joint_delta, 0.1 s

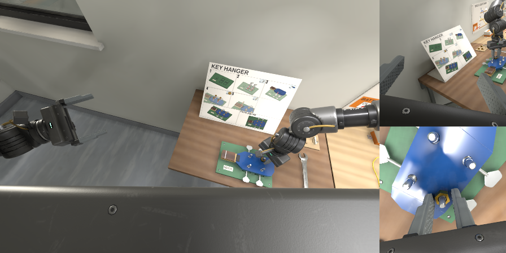R joints 77 51 -125 119 -52 -28 -149, 340 -343 57, 0 0 -100, 87 50 0, 27. L joints -30 58 23 130 -32 28 -147, 379 295 356, 47 -88 -7, -83 -41 -39, 110. Torso joints 886. Base. Camera 117 1 744, 50 0 -87, 1 -100 0

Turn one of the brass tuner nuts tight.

R500500500500500500502476
